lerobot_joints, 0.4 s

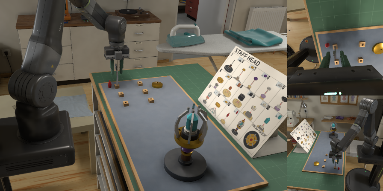R joints -47 35 94 0 52 -43, 417 290 965, 0 0 -100, 100 0 0, 30. Torso joints 490. Base. Camera 146 -908 1539, 28 82 -50, 95 -30 4
{"j1.pos": -47.3, "j2.pos": 34.6, "j3.pos": 93.9, "j4.pos": -0.1, "j5.pos": 51.6, "j6.pos": -42.8, "grip.pos": 27, "t1.pos": 489.7, "forward.pos": 0.0, "left.pos": 0.0, "turn_left.pos": 0.0}

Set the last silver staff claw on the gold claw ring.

{"j1.pos": -47.2, "j2.pos": 34.7, "j3.pos": 93.7, "j4.pos": -0.1, "j5.pos": 51.7, "j6.pos": -43.3, "grip.pos": 0, "t1.pos": 489.7, "forward.pos": 0.0, "left.pos": 0.0, "turn_left.pos": 0.0}
